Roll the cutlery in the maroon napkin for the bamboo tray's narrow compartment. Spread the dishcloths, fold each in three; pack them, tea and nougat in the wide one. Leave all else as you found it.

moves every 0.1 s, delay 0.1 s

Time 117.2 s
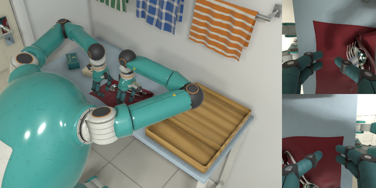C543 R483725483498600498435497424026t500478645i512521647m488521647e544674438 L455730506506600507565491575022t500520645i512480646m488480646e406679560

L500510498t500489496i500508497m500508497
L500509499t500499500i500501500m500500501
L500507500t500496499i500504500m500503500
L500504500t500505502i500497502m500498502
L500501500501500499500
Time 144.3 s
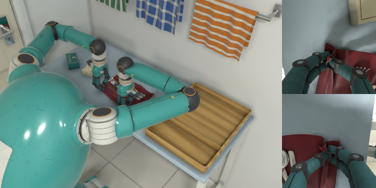C543 R482736487500600500435500424000t500493646i512504647m488505647e542682442 L451736521500600500565500576000t500507646i512495647m488495647e390684564

hold
R502504501 L501503502
R502504501
R502503501 L501504502
R503503502
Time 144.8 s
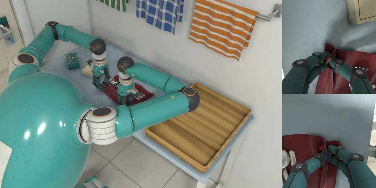C543 R482736488500600500435500424000t500493646i512504647m488505647e542682442 L451736521500600500565500576000t500507646i512495647m488495647e390684564

hold
hold
R501504500 L500503501
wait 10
R502501501 L501501501
R502497501t500513494i500489495m500490496 L501498502t500489495i500508496m500509496
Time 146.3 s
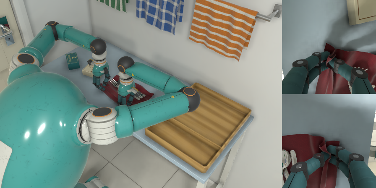C543 R483736488500600500435500424000t500493646i512504648m488505647e542682442 L451736521500600500565500576000t500507646i512495647m488495647e390684564

R502492501 L501494502
R502488502 L501491501i500509496
R502488502499500500500 L502490501499500500500
R503489503 L503490502
R503489504 L503490503
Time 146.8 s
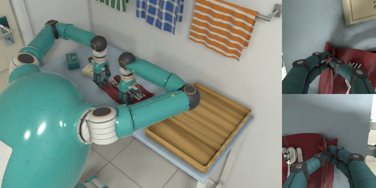C543 R484731489500600499435499424000t500493646i512504647m488504647e542680442 L452732522500600499565501576000t500507646i512495647m488495647e391682564

R504489505 L503491503500501501500
R505490505499500501500 L503491504
R506491506 L504491505499500501500
R506491507 L504491505
R506490507 L504492504
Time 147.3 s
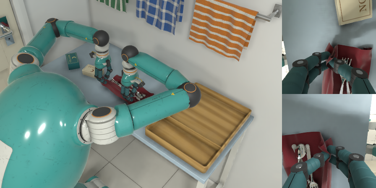C543 R487725492499600498435498424000t500493646i512504647m488504647e542677442 L454727524498600498565503576000t500507646i512495647m488495647e392680564

R506490507499501501500 L505492505
R506491507 L505492505499500501500
R506492506 L505492505
R506492506 L505493505
R507491507 L505493505
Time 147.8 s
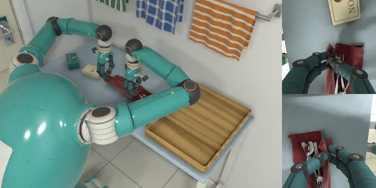C543 R490720496498600497435496424000t500493646i512504647m488504647e542674443 L456723527497600497565504576000t500507646i512495647m488495647e394677563

R506491507499500501500 L505493506
R506492507 L505492506499500500500
R507493507 L505493505
R506493507 L504494505
R505494506 L504494505500500501500
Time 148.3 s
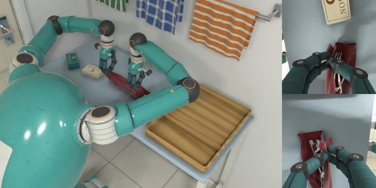C543 R494715500497600496435495424000t500493646i512504647m488504647e541672443 L459719530497600496565505576000t500507646i512495647m488495647e395676563

R504495505 L504496504
R503497504 L503498503
R502498502
L500499500
hold
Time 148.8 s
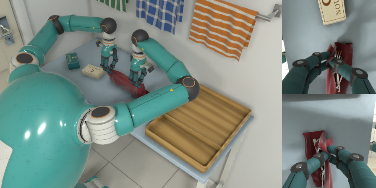C543 R495713502497600496435495424000t500493646i512504647m488504647e541671444 L460717531496600496565506576000t500507646i512495647m488495647e396675563

hold
hold
hold
hold
hold
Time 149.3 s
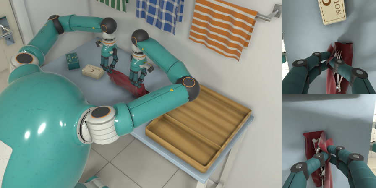C543 R495713502497600496435495424000t500493646i512504647m488504647e541671444 L460717531496600496565505576000t500507646i512495647m488495647e396675563

hold
hold
hold
hold
hold
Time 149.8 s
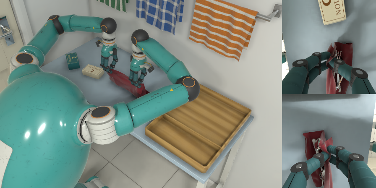C543 R495713502497600496435495424000t500493646i512504647m488504647e541671444 L460717531496600496565505576000t500507646i512495647m488495647e396675563

hold
hold
hold
hold
hold
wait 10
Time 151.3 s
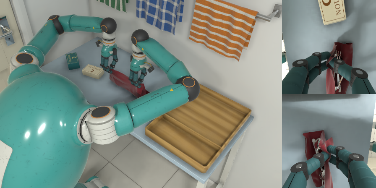C543 R495713502497600496435495424000t500493646i512504647m488504647e541671444 L460717531496600496565505576000t500507646i512495647m488495647e396675563

hold
hold
hold
hold
hold
hold
Lt500488494
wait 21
R501499501499500501500e499494500 L501499501e499494500
R501497502e499490499 L502497502e498490500
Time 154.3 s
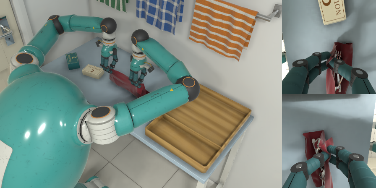C543 R495714502497600496435495424000t500493646i512504647m488504647e541671444 L461717531496600496565506576000t500507646i512495647m488495647e396675563

R502495503e499490499 L502496502e500489499
R503494503e499491500 L502495503499500500500e500492499
R503494503500499501500e499493500 L502495504e501494499
R502494503499499501500 L503495503
R502494503 L503495503
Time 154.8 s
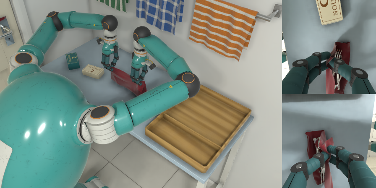C543 R496711503496600495435493424000t500493646i512504647m488504647e540666444 L462715533496600495565506576000t500507646i512495647m488495647e396670562

R502495503 L502496503
R502496502 L501497502
R501497502 L501498501499500501500
L501498500
hold
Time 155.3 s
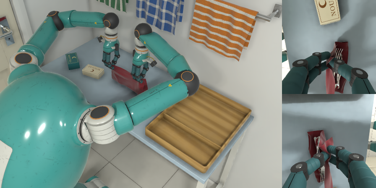C543 R497708504496600494435493424000t500493646i512504647m488504647e539665445 L463713534495600494565508576000t500507646i512495647m488495647e397669562

hold
hold
hold
hold
hold
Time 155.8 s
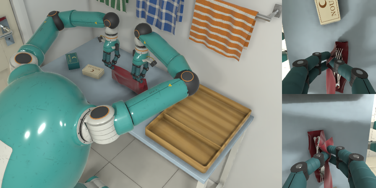C543 R497708504496600494435493424000t500493646i512504647m488504647e539665445 L463713534495600494565507576000t500507646i512495647m488495647e397669562

hold
hold
hold
hold
hold
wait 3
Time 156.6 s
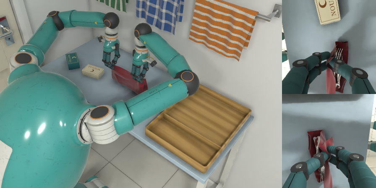C543 R497708504496600494435493424000t500493646i512504647m488504647e539665445 L463713534495600494565507576000t500507646i512495647m488495647e397669562

hold
hold
hold
hold
hold
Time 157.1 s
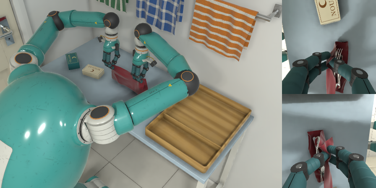C543 R497708504496600494435493424000t500493646i512504647m488504647e539665445 L463713534495600494565507576000t500507646i512495647m488495647e397669562

hold
hold
hold
R503500502 L502501503
R505501505500500501500 L504501505
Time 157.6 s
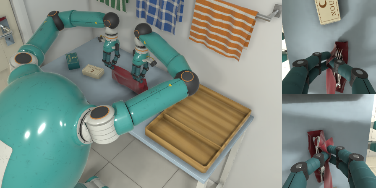C543 R497708505496600494435493424000t500493646i512504647m488504647e539665445 L463713534495600494565507576000t500507646i512495647m488495647e397669562

R507502508499500501500 L506501507
R509503510 L507502509500499500500
R509504511 L508502509
R509504510 L508503509
R509504510500500501500 L507503509
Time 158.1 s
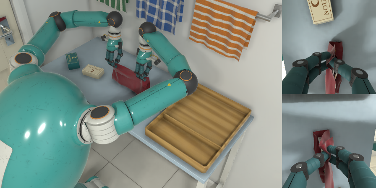C543 R502710509495600493436492424000t500493646i512504647m488504647e539666447 L467713538495600494564508576000t500507646i512495647m488495647e399670562

R509505510 L507504509500500500500
R508506510 L507504509
R508506509500501500500 L507505508499500501500
R508507509499501500500 L507506508
R508508509 L507507508
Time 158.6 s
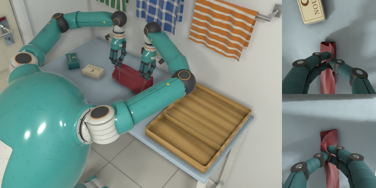C543 R506713515493600493435490425000t500493646i512504647m488504647e537668449 L470716543494600493564509576000t500507646i512495647m488495647e402671561

R508509509 L507507508
R507509509 L506508507500500500500
R506509508500500501500 L505508506
R506510507 L505509506
R506511506 L505509506500500500500
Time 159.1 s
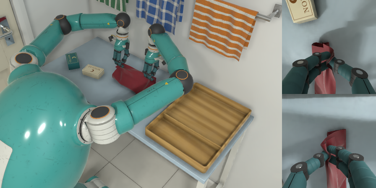C543 R510718520492599492435489425000t500493646i512504647m488504647e536671452 L474720547494600493564510576000t500507646i512495647m488495647e404673561

R506512506 L505510506
R505512506 L504511505
R504513505 L503511504
R503513504 L502511502
R503513503 L501512501
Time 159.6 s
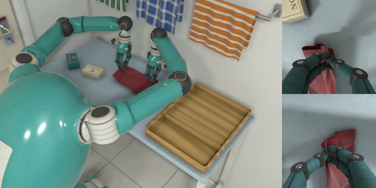C543 R513725523492599492435489425000t500493646i512504647m488504647e535674454 L476726550494599492564510576000t500507646i512495647m488495647e406676560

R502513502 L501512501
R501513501 L501512501
R501513501 L500511500
R501512501 L500510500
R500509500 L500507500
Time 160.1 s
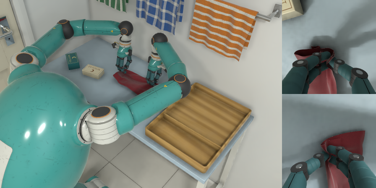C543 R514732524493599492435489425000t500493646i512504647m488504647e535678455 L476732550494600492564510576000t500507646i512495647m488495647e406680560

R500506500 L500505500
R500503500 L500503500
hold
hold
hold
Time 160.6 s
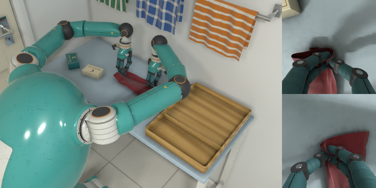C543 R514734524493599492435489425000t500493646i512504647m488504647e535679455 L476734550494600492564510576000t500507646i512495647m488495647e406681560

hold
hold
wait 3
R502501502t500512494i500490496m500491496 L502501502t500490495i500507497m500508496
R503502504t500503497i500500498m500500498 L503502504t500499497i500499498m500500498
R504502505t500490499i500512499m500512499 L504502505t500511500i500488500m500488500
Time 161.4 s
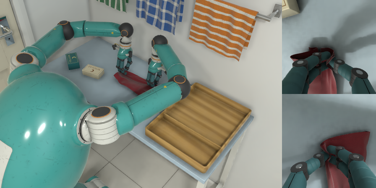C543 R514734524492599492435489425000t500493646i512504648m488504647e535679455 L477735550494600492564510576000t500507645i512495646m488495647e406681560

R505501506t500484499i500518499m500518499 L505501506t500516500i500483500m500483500
R506500506t500484500i500518500m500517500 L506500506t500516501i500484501m500484501
R505500506t500491500i500511500 L506499506t500509500
R503500504i500504500m500504500 L503499504t500503500i500496500m500496500
Li500499500
